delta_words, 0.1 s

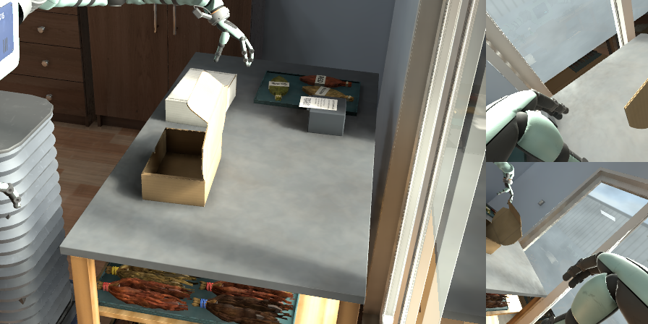R -389 691 947, 50 82 27, 71 -57 40, 55, tips 12 5 105, 18 73 105, 3 73 105. L 1 742 1794, -6 96 -27, -97 0 23, 80, tips 12 7 104, 18 -85 106, 3 -86 105. Base. Camera 982, 2 51 86, 100 -4 0

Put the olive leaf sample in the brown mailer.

R right 0 tipaway 0t500500500i500500500m500500500 L right 19 up 20 near 2 tipnear 2 ccw 7 tipleft 1 open 1t500500500i500499500m499500500
